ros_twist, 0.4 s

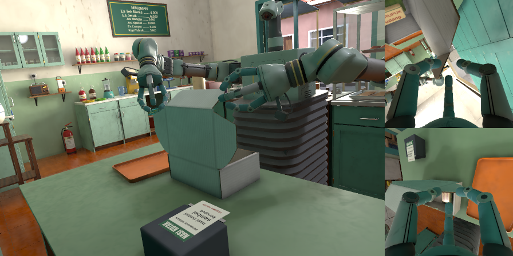R 632 -105 243, 31 49 -81, -49 -65 -58, 33, tips 0 -25 147, 21 12 146, -21 12 146. L 620 203 272, 43 -87 -25, 90 44 3, 36, tips 0 26 147, 22 -12 146, -22 -13 146. Base. Camera 1125 630 350, -65 -73 -22, -73 68 -11

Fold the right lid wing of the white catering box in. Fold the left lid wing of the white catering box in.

right_twist: {linear: {x: 0.014, y: 0.002, z: -0.003}, angular: {x: 0.00, y: 0.00, z: 0.00}}
right_gripper: {position: 0.036}
right_thumb: {thumb_x: 0.000, thumb_y: 0.000, thumb_z: 0.000}
right_index: {index_x: 0.000, index_y: 0.000, index_z: 0.000}
right_middle: {middle_x: 0.000, middle_y: 0.000, middle_z: 0.000}
left_twist: {linear: {x: 0.029, y: 0.040, z: -0.026}, angular: {x: 0.90, y: -0.72, z: -0.71}}
left_gripper: {position: 0.036}
left_thumb: {thumb_x: 0.000, thumb_y: 0.000, thumb_z: 0.000}
left_index: {index_x: 0.000, index_y: 0.000, index_z: 0.000}
left_middle: {middle_x: 0.000, middle_y: 0.000, middle_z: 0.000}
cmd_vel: {linear: {x: 0.000, y: 0.000}, angular: {z: 0.000}}
